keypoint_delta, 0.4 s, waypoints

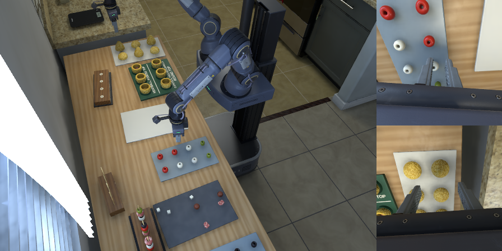R -431 1019 1563, 0 100 0, -35 0 94, 67. L -50 1092 814, 0 100 0, -14 0 99, 22. Base. Camera 1191, 0 78 63, 100 0 0

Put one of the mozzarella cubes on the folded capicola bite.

R500500500 L535515352488500495516499504 B500500500
